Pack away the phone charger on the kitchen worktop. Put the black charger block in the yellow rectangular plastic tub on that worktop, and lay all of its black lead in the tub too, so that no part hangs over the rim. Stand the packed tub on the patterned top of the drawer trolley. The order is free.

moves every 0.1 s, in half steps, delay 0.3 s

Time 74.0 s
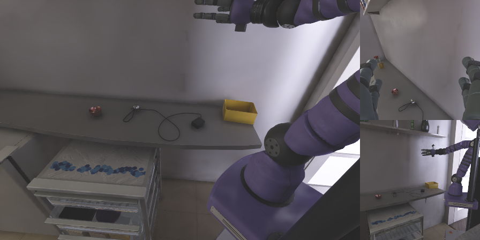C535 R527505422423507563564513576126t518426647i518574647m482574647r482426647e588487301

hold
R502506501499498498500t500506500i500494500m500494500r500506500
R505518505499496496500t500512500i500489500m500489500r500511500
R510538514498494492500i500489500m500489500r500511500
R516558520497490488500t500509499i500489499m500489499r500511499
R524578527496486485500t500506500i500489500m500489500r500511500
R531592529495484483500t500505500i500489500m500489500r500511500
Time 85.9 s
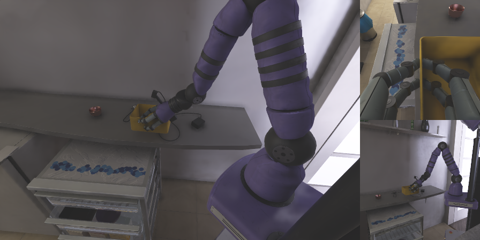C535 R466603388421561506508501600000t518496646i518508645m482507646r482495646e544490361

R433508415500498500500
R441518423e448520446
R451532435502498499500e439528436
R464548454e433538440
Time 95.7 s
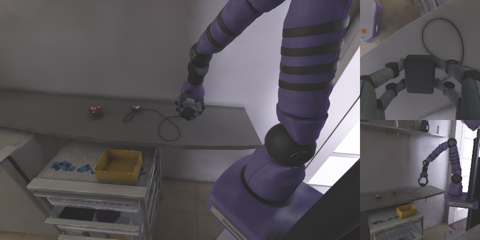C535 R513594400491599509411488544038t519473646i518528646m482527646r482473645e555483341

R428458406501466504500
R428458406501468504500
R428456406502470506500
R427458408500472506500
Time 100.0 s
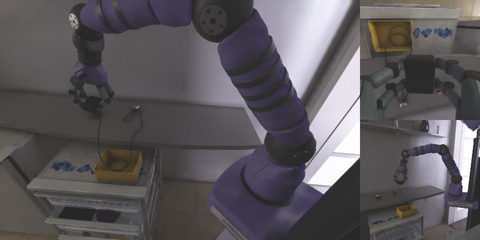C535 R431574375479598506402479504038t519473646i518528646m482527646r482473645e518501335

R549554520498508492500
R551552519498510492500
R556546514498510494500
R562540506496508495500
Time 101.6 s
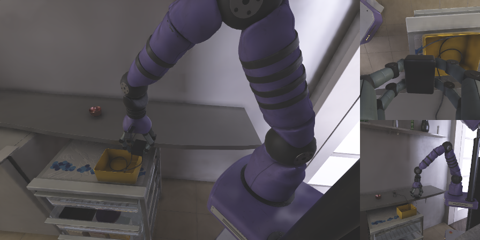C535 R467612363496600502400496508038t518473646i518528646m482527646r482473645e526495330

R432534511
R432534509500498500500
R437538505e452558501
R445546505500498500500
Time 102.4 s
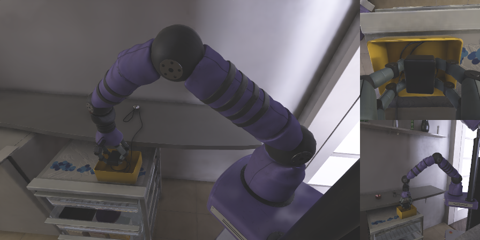C535 R441631366501600500400501506038t518473646i518528646m482527646r482473645e501519333

R508538506501502502500
R508526506
R505512503
hold
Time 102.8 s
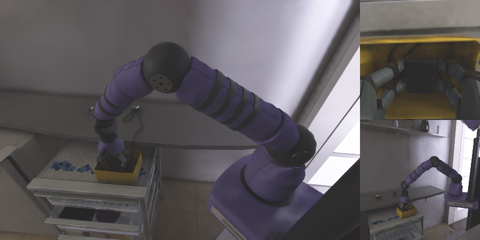C535 R441644368501600500400501507038t518473646i518528646m482527646r482473645e496527336

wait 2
Rt500515495i500477492m500477492r500520494
Rt501500500i500499500m500499500r500501500
Rt500499500i500501500m500501500r500499500
Rt500499500i500501500m500501500r500499500
Rt499499500i500501500m500501500r500499500
Rt500498500i500502500m500502500r500498500
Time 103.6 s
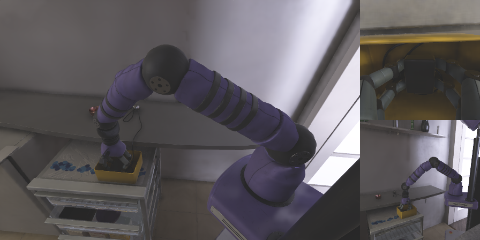C535 R441646368500600500400500507041t519472646i518529646m482528646r482471646e495528337

Rt500494500i500505500m500506500r500495500
Ri500505500
Rr500496501
Rt500499501
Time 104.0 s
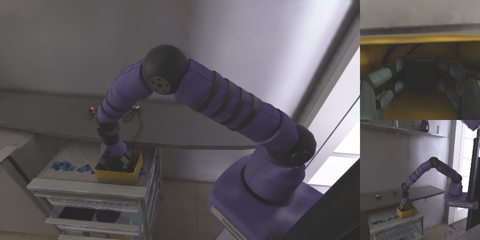C535 R441646368500600500400500507046t518470646i518531646m482531646r482469646e495528337

hold
hold
R500498500
R500492500
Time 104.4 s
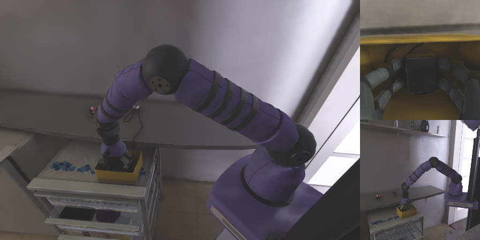C535 R441646368500600500400500507054t518465646i518535646m482535646r482465646e495528337

R500482500
R501472498
R499464498
R500456500
R500448500
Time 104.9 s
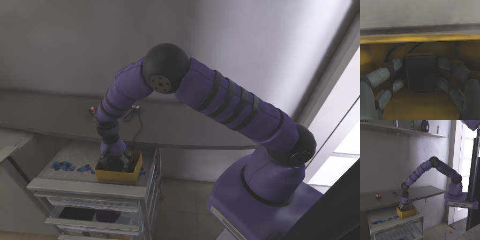C535 R441644368500600500400500507054t518465647i518535646m482535646r482465647e496527337

R500440500e518472489
R500428500e521468488
R500418500e526462491
R502416499
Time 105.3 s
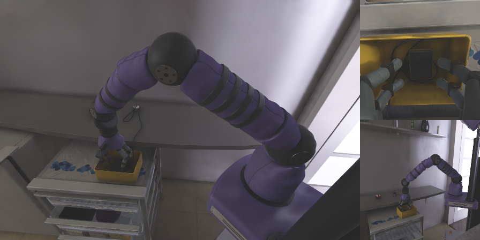C535 R441635368500600500400500507054t518465647i518535646m482535646r482465647e499522336

R500422500
R500438500
R500458500
R500478500
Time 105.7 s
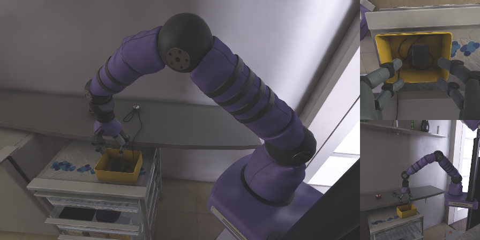C535 R441618368500600500400500507054t518465647i518535646m482535646r482465647e505514333

R500490500
hold
hold
hold
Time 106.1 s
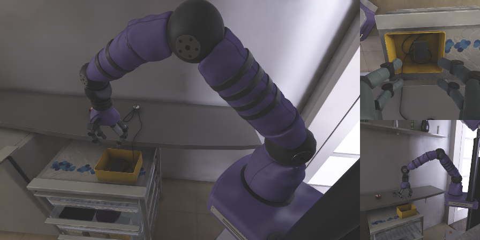C535 R441608368500600500400500507054t518465647i518535646m482535646r482465647e508510333

hold
Rt500499500m500500501
Rt500494501i500506502m500506502r500494501
Rt500483503i500518503m500518503r500482503
Rt500471502i500531502m500530502r500469502
Rt500469499i500532499m500532499r500468499
Ri500523497r500477497
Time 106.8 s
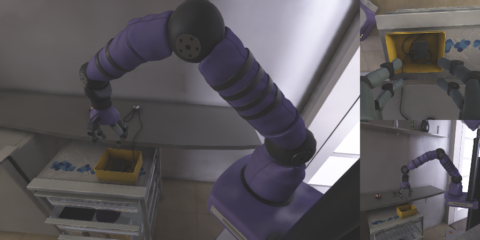C535 R441608368500600500400500507057t518464647i518536647m482537647r482464647e508510333

Rt500488497m500511497r500489497
hold
hold
R501500504500506500500t500503500i500499500m500499500r500501500
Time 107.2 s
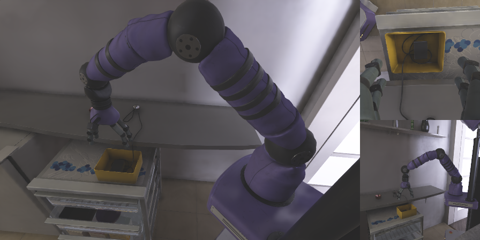C535 R441608368500600500400500507124t518430648i518570648m482570648r482430648e508510333

R500500508500514500500t500513500i500493500m500493500r500507500
R502502516500524500500i500488500m500488500r500512500
R505502524500534500500t500510500i500489500m500489500r500511500
R504504530500542500500t500506499i500489499m500490499r500511499
